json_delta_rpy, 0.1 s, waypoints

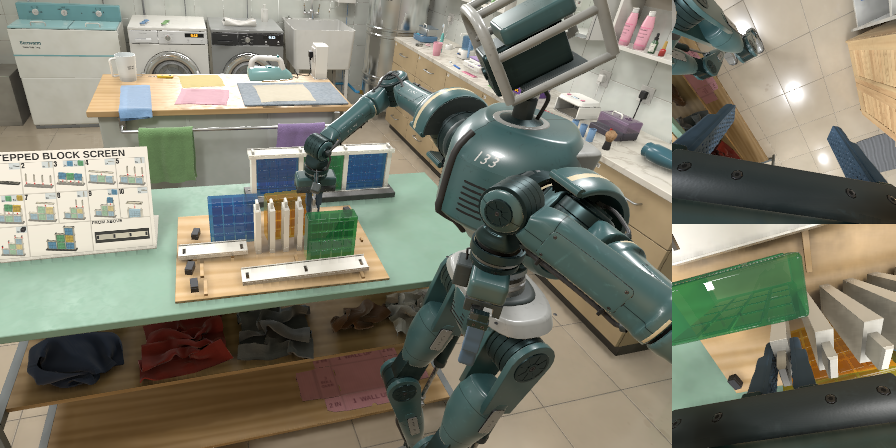R 314 -446 143, 0 -14 -99, 100 1 0, 15. L 238 303 373, 0 -1 -100, 57 82 -1, 110. Base. Camera 588 738 855, -24 -81 -53, -97 24 7

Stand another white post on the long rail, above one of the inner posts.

{"right": {"position": {"x": -0.1, "y": 0.2, "z": 31.8}, "rotation": {"roll": 0.2, "pitch": -0.1, "yaw": -0.5}, "grip": 0.00}, "left": {"position": {"x": -0.3, "y": -0.3, "z": -0.5}, "rotation": {"roll": 0.2, "pitch": 0.0, "yaw": 0.1}}, "base": {"forward": 0.5, "left": 0.0, "turn_left": 0.0}}
